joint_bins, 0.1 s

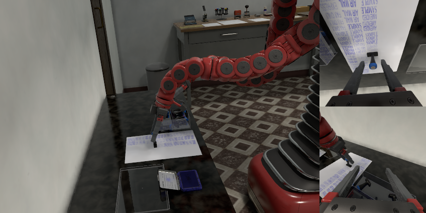R joints 18 2 -4 29 36 -24 139, 668 -141 622, 82 38 -42, 42 -91 0, 80. L joints -44 17 22 11 22 -26 13, 731 47 529, 37 0 -93, 0 100 0, 50. Torso joints 418. Camera 726 1094 1075, -3 -93 -37, -99 7 -9

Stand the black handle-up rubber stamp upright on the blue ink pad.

128 128 128 128 128 128 128 255 128 128 128 128 128 128 126 159 128
